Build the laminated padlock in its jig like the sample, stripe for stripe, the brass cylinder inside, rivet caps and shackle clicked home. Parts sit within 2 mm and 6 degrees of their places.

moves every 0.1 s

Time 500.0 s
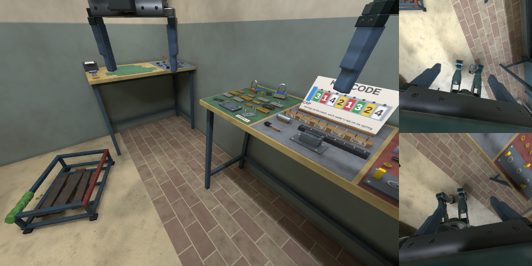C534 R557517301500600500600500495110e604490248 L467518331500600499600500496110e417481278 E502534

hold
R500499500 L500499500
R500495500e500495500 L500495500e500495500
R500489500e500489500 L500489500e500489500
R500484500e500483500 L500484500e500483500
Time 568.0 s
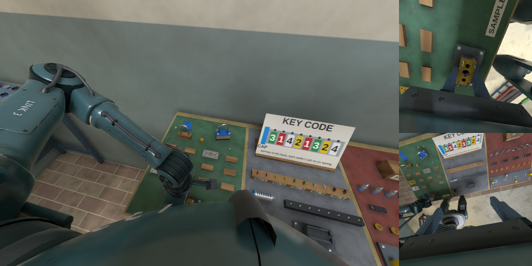C548 R572512288500600500597500474110e606484227 L481631292500600500473500404033e420546324 E514548

hold
L500501500500500500513
hold
hold
hold
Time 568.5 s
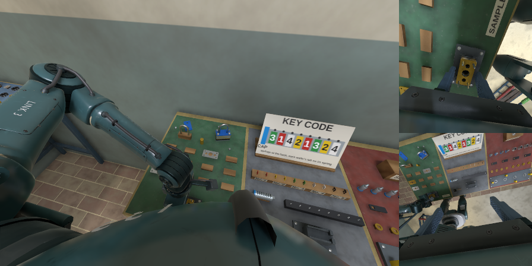C548 R572512288500600500597500474110e606484227 L480631291500600500473500404046e420546324 E514548

L500497500
L502486503
L504475508
L511473523
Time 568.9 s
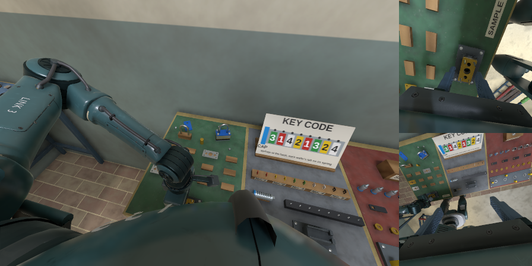C548 R572512288500600500597500474110e606484227 L481626293500600500473500404046e419542324 E514548

L518480538
L523493547
L524504550e515497504
L524509550e518503504
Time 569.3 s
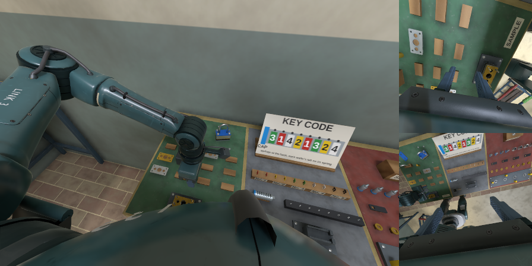C548 R572512288500600500597500474110e606484227 L490622311500600499473499404046e422538325 E514548

L524510550e520506504
L524512549e524507504
L523512549
L521509545
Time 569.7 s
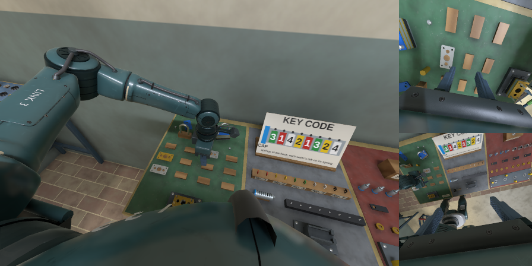C548 R572511288500600500597500474110e606484227 L501625332499600499473499404046e432540326 E514548

L517508536
L510506520
L503502507
hold
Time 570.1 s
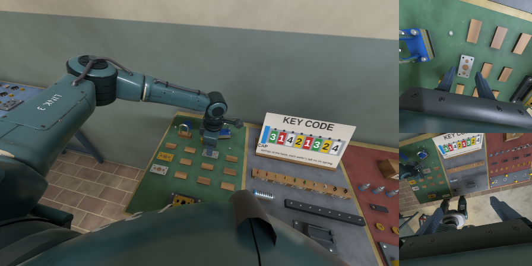C548 R572511288500600500597500474110e606484227 L506628342499600499473499404046e438543326 E514548

L499500500
hold
hold
hold
hold
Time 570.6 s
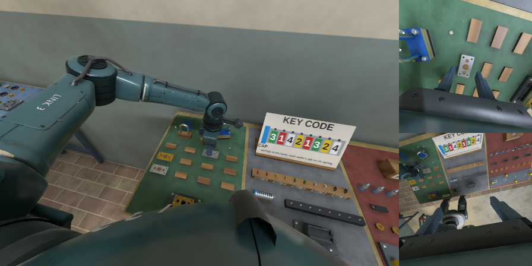C548 R572511288500600500597500474110e606484227 L505628342500600500473500404046e438543326 E514548

L500507500
L500514500
L500518500
L500517500
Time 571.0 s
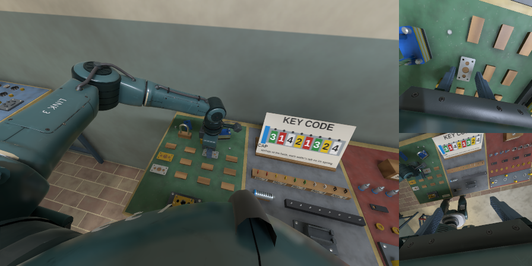C548 R572511288500600500597500474110e606484227 L505634342500600500473500404046e439546326 E514548

L500514500
L500509500
hold
hold
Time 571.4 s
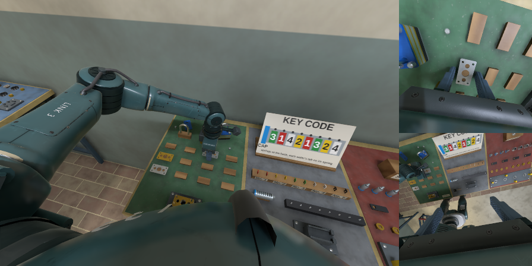C548 R572511288500600500597500474110e606484227 L505637342500600500473500404046e440549326 E514548

hold
L500500500500499500460
L500500500500499500460
L500500500500500500460
L500500500500500500463
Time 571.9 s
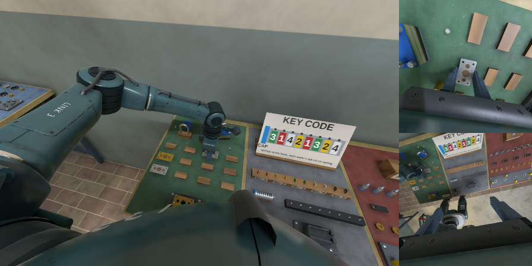C548 R572511288500600500597500474110e606484227 L505637342500600500474500404034e440549326 E514548

hold
hold
L498497497
L495490490
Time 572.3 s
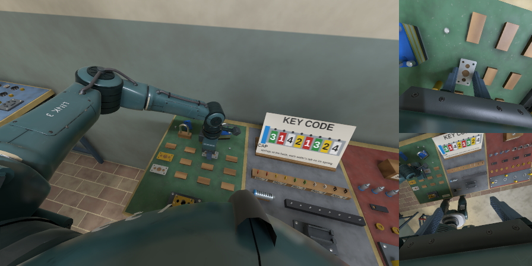C548 R572511288500600500597500474110e606484227 L505636341500600500474500403033e439548326 E514548

L490485479
L484484465e477484500
L479484457e474484499
L478484453e474486498
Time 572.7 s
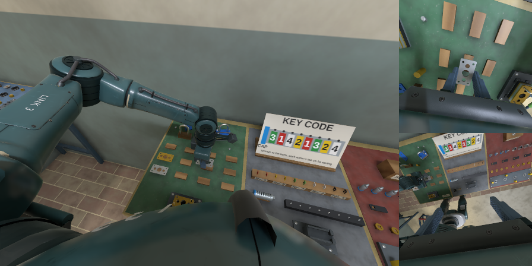C548 R572511288500600500597500474110e606484227 L498629326500600500474500403033e431543326 E514548

L477485452e477489497
L477484452e480488497
L477486452
L477490452
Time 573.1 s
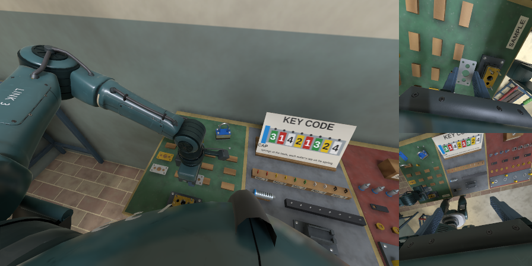C548 R572510288500600500597500474110e606484227 L488622306500600500474500403033e422538325 E514548

L479495455
L481501460
L486504472
L494503487
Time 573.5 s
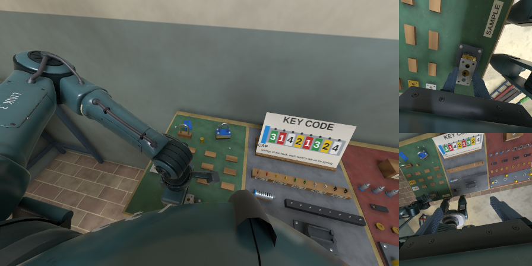C548 R572510288500600500597500474110e606484227 L480622291500600500474500403033e418540324 E514548

L499501497
hold
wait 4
L500503500
L500506501500501500500
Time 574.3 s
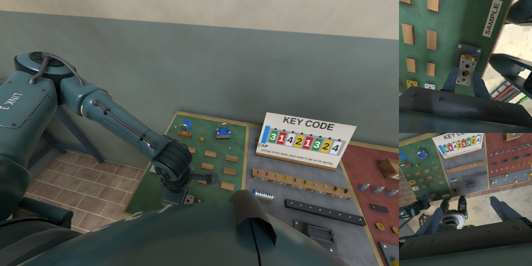C548 R572510288500600500597500474110e606484227 L480623291500600500474500403033e418541324 E514548

L500507501
L500507500
L500511500e503503501
L500514500
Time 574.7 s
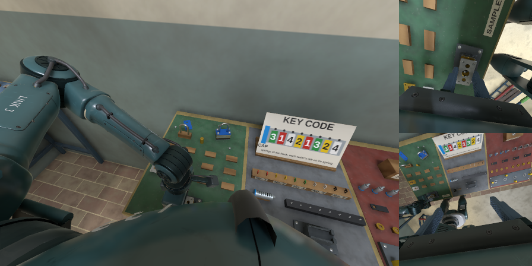C548 R572510288500600500597500474110e606484227 L480627291500600500473500404033e419542324 E514548

L500510500
hold
hold
L500501500500500500510
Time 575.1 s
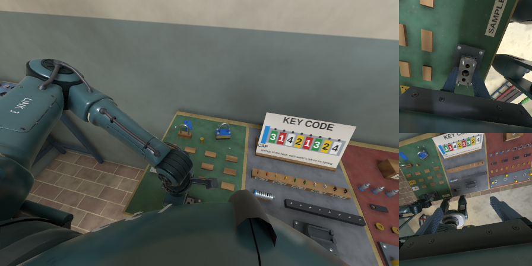C548 R572511288500600500597500474110e606484227 L480629291500600500473500404033e420544324 E514548

L500501500500500500508
hold
hold
L501497501
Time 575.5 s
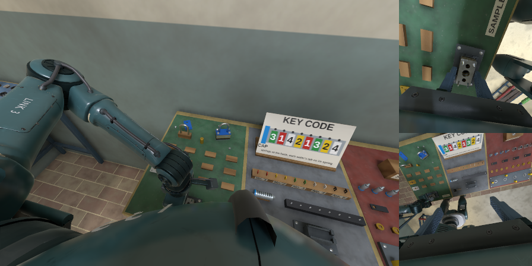C548 R572511288500600500597500474110e606484227 L480629291500600500473500404041e420544324 E514548

L501486504
L502475510
L506475526
L510482542
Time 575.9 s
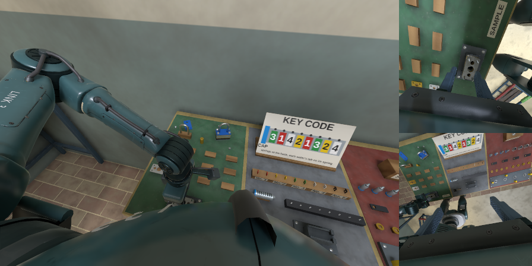C548 R572511288500600500597500474110e606484227 L482621297500600500473500404041e418538324 E514548

L512493551
L512501554
L513506555e510498503
L513507554
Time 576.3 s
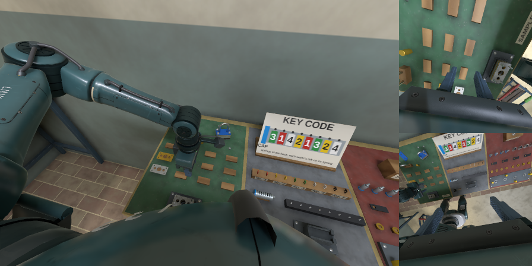C548 R572511288500600500597500474110e606484227 L487621319500600499473499404041e419536324 E514548

L513507554
L513508554
L512508555
L512507553
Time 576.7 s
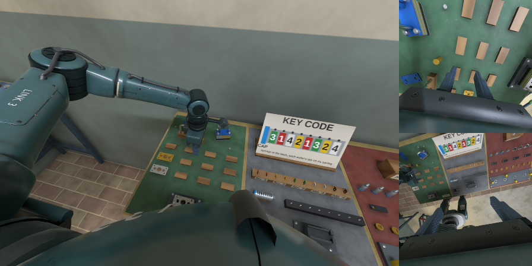C548 R572511288500600500597500474110e606484227 L493625343499600499473499404041e426540326 E514548

L511506548e525509503
L509506539e524506502
L505503523501499499500e513505501
hold
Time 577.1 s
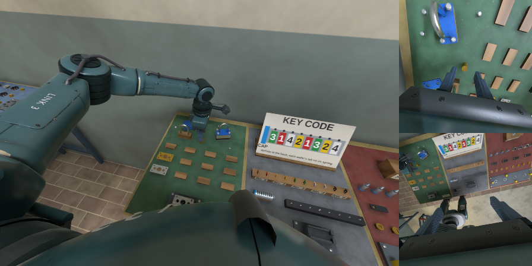C548 R572511288500600500597500474110e606484227 L497627359500600499473499404041e435543326 E514548

hold
L500500500
hold
hold
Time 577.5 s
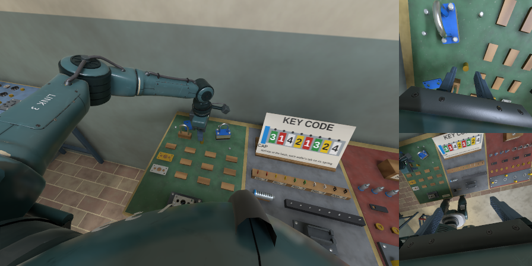C548 R572511288500600500597500474110e606484227 L497627359500600500474500403041e435543326 E514548

hold
L500505500500500500487
L500510500
L500513500
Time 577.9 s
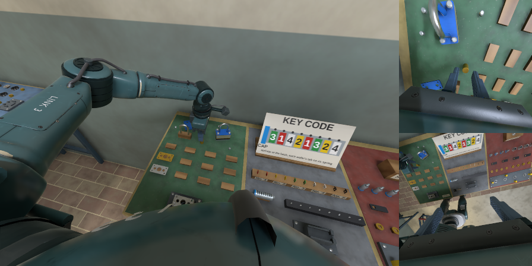C548 R572511288500600500597500474110e606484227 L497629359500600500474500403028e436544326 E514548

L500511501
L500509501
L500506500
hold
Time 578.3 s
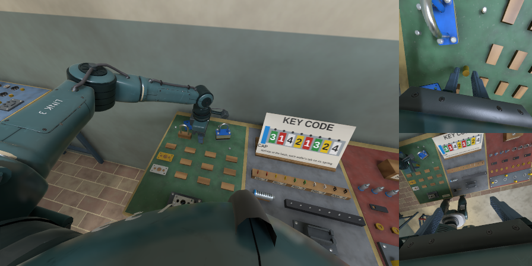C548 R572511288500600500597500474110e606484227 L497633359500600500474500404028e437547326 E514548

hold
hold
L500500500500500500472
hold
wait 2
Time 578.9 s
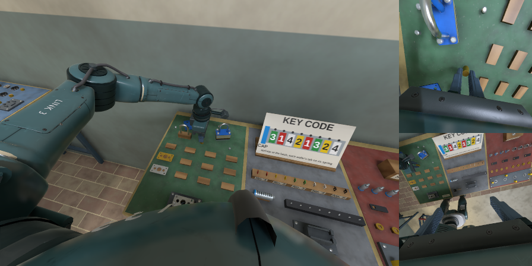C548 R572511288500600500597500474110e606484227 L497633359500600500474500404016e437547326 E514548

hold
hold
L499495497
L498488491
L495483479
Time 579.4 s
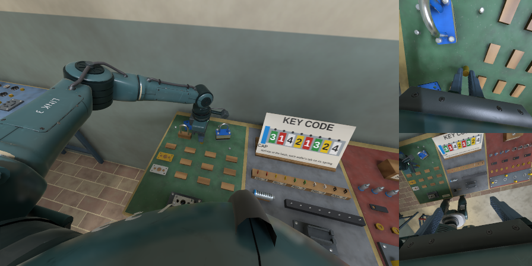C548 R572511288500600500597500474110e606484227 L496631357500600500474500404015e435545326 E514548

L491484463e477482499
L489486452e476481498
L488487447
L487488446499500501500
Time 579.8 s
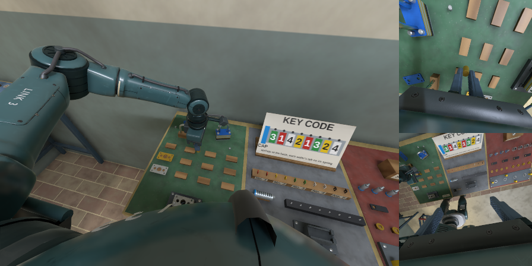C548 R572511288500600500597500474110e606484227 L492624339501600501474501404015e425538325 E514548

L487488446
L487488446
L487488446e488492496
L487489447e493493497
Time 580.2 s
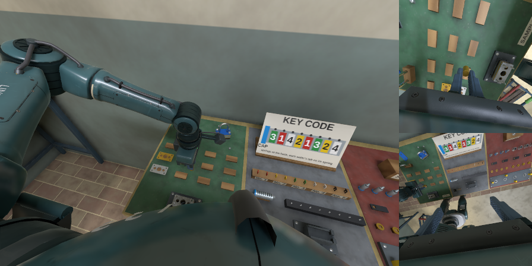C548 R572510288500600500597500474110e606484227 L486618316500600500474501404015e417534324 E514548

L488492446e497496499
L489496450e501501500
L490502455e505505502
L493503469
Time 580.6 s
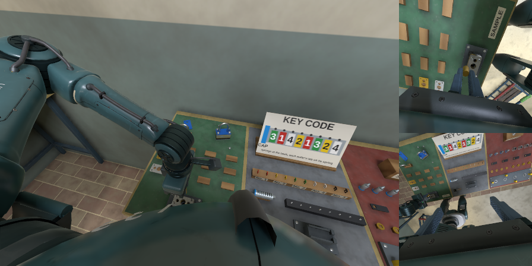C548 R572510288500600500597500474110e606484227 L481616295500600500474500403015e417534324 E514548

L497502485
L499501496
hold
hold
hold
